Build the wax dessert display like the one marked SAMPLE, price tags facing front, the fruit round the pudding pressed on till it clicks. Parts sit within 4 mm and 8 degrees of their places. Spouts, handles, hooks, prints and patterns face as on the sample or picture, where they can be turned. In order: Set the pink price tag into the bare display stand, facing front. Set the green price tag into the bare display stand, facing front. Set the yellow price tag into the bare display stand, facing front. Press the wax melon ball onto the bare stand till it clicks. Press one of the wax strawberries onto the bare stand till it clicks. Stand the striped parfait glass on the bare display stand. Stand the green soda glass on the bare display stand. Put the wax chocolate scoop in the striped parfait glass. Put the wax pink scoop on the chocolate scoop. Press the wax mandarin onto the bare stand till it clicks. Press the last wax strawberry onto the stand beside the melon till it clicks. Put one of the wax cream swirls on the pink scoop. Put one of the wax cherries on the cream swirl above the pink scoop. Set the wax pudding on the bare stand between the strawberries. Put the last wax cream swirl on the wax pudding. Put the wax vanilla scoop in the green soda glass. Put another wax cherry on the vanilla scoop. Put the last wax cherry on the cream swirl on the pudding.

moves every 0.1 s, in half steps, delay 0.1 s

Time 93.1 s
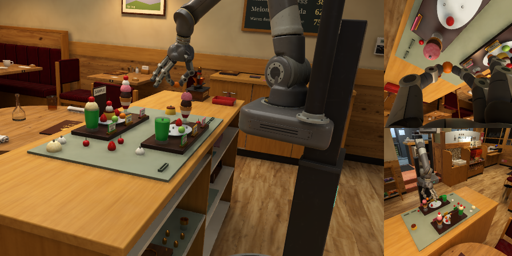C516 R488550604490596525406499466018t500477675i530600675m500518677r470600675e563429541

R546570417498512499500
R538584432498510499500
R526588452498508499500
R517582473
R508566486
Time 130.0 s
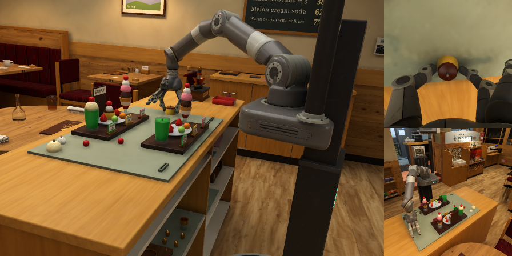C516 R478595669500600500411500546050t500462676i530625657m500535678r470624657e534486599

Rt500502500m500496499
Rt500506498i500495504m500489497r500496503
Rt500511497i500493506m500483495r500493505
Rt500512497i500493506m500482495r500492506
Rt500512497i500492506m500481495r500492506
R500498500i500492506r500493505
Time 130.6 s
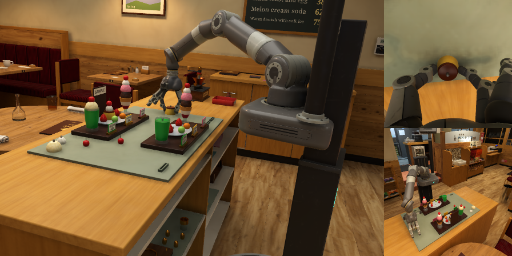C516 R478595669500600500411500546046t500464676i530618663m500533678r470617662e534487599

R500488500i500492506r500492505
R500474497i500492505r500492505
R500450493i500492505r500494504
R502428487500498500500i500492505r500495503
R504408471i500492505r500495503
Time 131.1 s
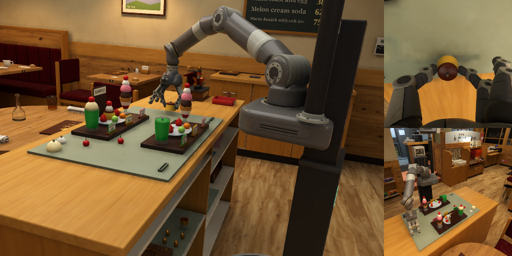C516 R478587668500600500411500545046t500464676i530606671m500533678r470606669e535483597

R505398455498498499500i500494503r500494503
R508398440498496499500e528416454
R509404428498496499500r500496503e532416447
R510412419498496499500i500497501r500497502
R512420410498494499500r500496503
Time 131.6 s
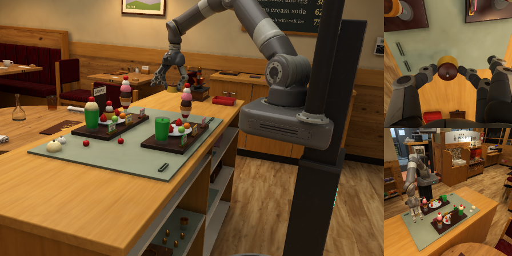C516 R480560653500600500410500543046t500464676i530598675m500533678r470600673e541461585

R510428402498494499500i500497501r500495503
R512436396498494499500
R514446393498494499500
R515454388498494499500
R514466383498492499500
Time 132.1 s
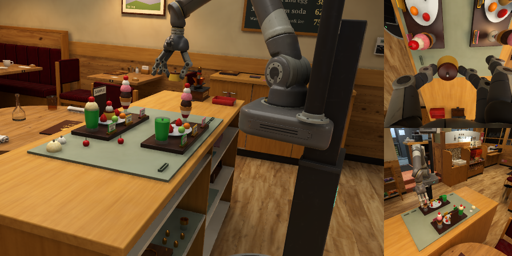C516 R483543625499600501407499538046t500464676i530595676m500533678r470595677e551441565

R514480383498492499500
R514498383497494498500
R513518384497494498500
R513546402498494499500
R510570419498496499500
